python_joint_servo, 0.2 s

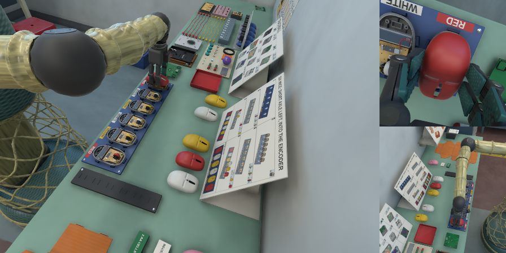R joints 100 -6 77 91 100 76 -83, 570 341 62, 0 0 -100, 3 100 0, 62. Torso joints 578. Camera 837 -395 632, -7 66 -75, 96 25 13
arm.servo_j([1.741, -0.112, 1.343, 1.591, 1.741, 1.320, -1.452])
arm.gripper.move(0.062)
torso.move(0.578)

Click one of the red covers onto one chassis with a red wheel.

arm.servo_j([1.728, -0.110, 1.337, 1.588, 1.737, 1.311, -1.465])
arm.gripper.move(0.052)
